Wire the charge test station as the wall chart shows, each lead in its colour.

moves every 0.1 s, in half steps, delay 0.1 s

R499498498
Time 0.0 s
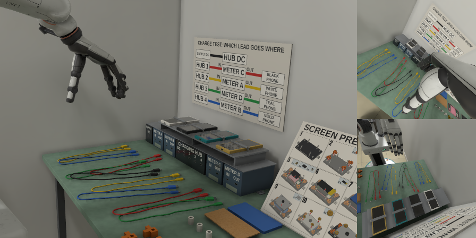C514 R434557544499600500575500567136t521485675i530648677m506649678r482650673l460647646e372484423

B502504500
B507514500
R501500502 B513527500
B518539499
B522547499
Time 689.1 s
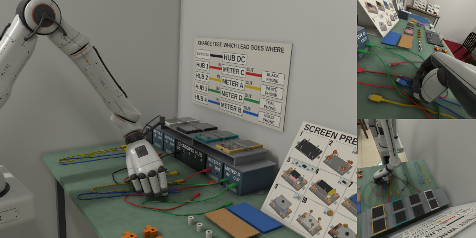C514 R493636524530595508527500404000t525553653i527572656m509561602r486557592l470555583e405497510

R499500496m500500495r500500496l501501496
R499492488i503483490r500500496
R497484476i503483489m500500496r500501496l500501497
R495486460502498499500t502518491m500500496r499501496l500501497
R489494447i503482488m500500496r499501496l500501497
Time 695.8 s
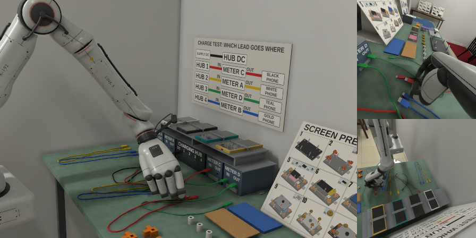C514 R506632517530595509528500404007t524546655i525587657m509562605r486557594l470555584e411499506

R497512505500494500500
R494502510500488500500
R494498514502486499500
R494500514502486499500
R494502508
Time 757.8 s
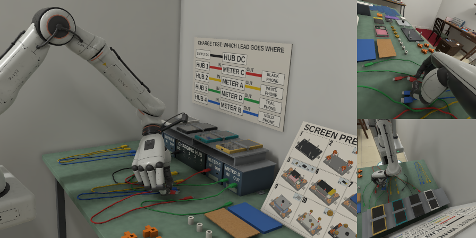C514 R496630519530595494479500402000t525550654i526582656m509562601r486558589l470556581e414504513

Ri501493497m500500496r500501496l500501497
Rt501508497m500500496r500501496l500501497
R500496500i502492496m500500496r500501496l500501497
R512482507500494500500t501509496i502491496m500501496r499501496l500501497
R526466518500488500500
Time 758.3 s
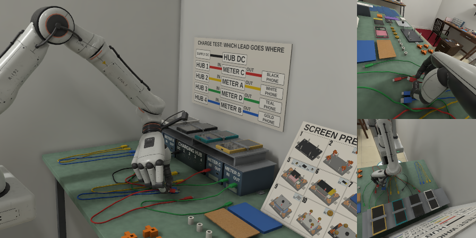C514 R497629519530595494479500402000t525550655i526581657m509562594r486559583l469558576e413503513

R534464526502482499500m500501497r499502498l500501498
R542472530502474499500i501491495m500501498r500502498
R542482530502468499500m500501498
R542492530504466499500t501510496i502490495
R541496528504466499500t501512495i502488494
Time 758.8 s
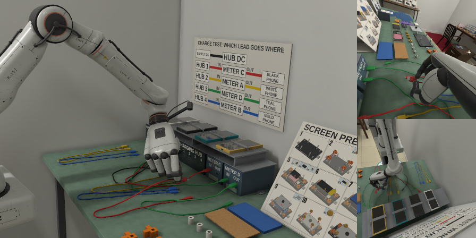C514 R506622527530595501499501400001t525550655i526581657m509564590r486561580l469560573e412503512

R541498528504464499500t501513494i502487493
R541498528504464499500t501514493i502486492
R543498527504464499500t502515493i503485492m500500501
R544502529504468501500t502516493r500500501l501499501
R545508533504470501500t502516492i503484491
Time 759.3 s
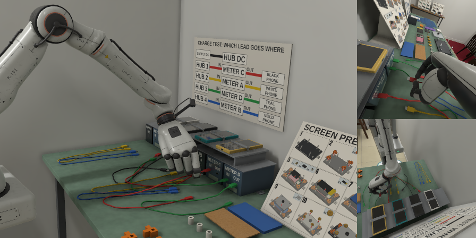C514 R518622536527595513532504405001t524550655i526581657m509564589r486561580l469560573e413503511

R544514531504478499500t502517492m500500501
R544518529503486497500i504483490
R533518522
R525514516t502518491i503482489
R512506507
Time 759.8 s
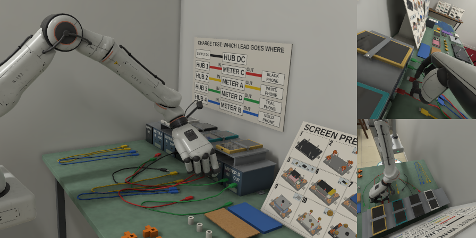C514 R530626544523595519548506413000t525551655i529581658m509564591r486561581l469559574e420509513

Rt503519490i502481488m500500499r500500499l500500499
R499498498t503518490i504482490m500500498l500501499
Rt502514492i503487492r499501498l500501498
Rt501509495i501491495m500501498r499501498
hold
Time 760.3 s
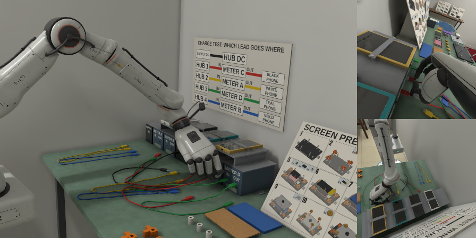C514 R532627546524595520548506412000t525551656i530580658m509564589r486561580l468560572e421510514

hold
Rt501510495m500500501
hold
R498496501500494500500
R498494501500480500500
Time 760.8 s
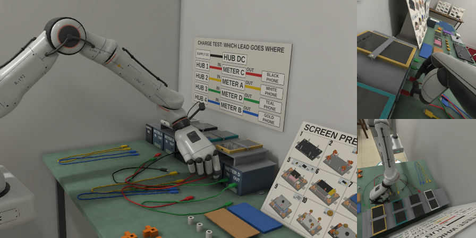C514 R532627545524595520548506412001t525550656i526581657m509565589r485561579l468560572e421510514

R498492501500476500500
Rt501511495i502490495l501500501
R496498499t501513494i502489494
Rl501500500
Rt501510495i502491495
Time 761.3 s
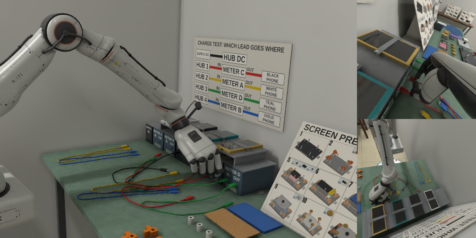C514 R531627546521595522558506419001t525550656i526581657m509565589r485561579l468560572e419508512

hold
R500498500500496500500
R501496498500492500500
R501496498500494500500
hold
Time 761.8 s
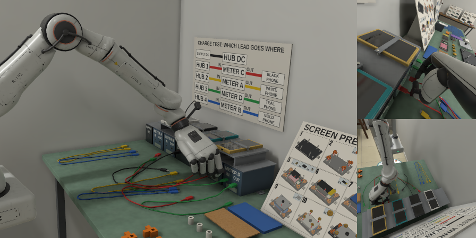C514 R531626546521595523561506421001t525550656i526580657m509565589r485561579l468560572e419507511

R498500499
hold
hold
hold
R500498500
R502498499
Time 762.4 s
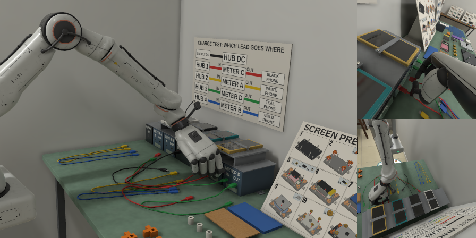C514 R532626546520595523561506421001t525550656i526580657m509565589r485561579l468560572e419507511

R502498501
R504498501
R505496503
R505496505
R506496507t502512494i502490494
